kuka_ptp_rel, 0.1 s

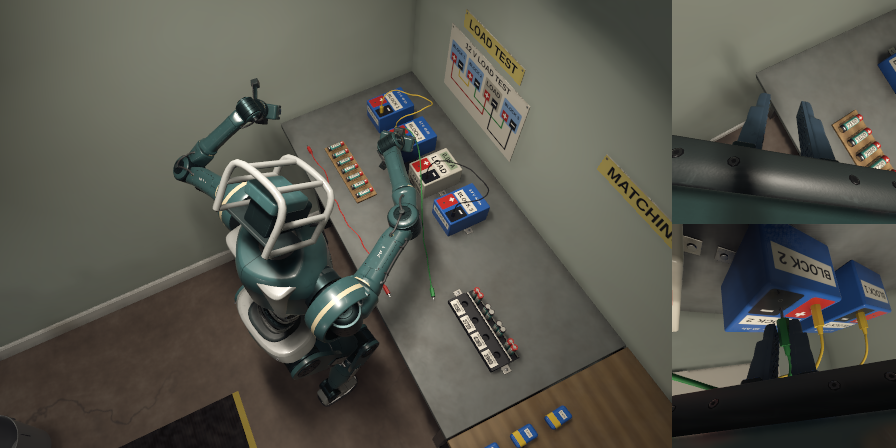R joints 91 -14 -101 46 -113 45 -135, 646 189 127, 64 36 -68, -49 87 -1, 13. L joints -37 66 68 130 -121 96 45, 345 530 222, 55 39 -74, 58 -81 0, 30. Torso joints 376. Base. Camera -141 -594 1471, 25 43 -87, 77 -63 -9

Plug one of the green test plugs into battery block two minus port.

R: PTP_REL {A1 -0.25, A2 -0.07, A3 -0.16, A4 -0.14, A5 -0.16, A6 -0.21, A7 0.10}
R: GRIP(0.3)
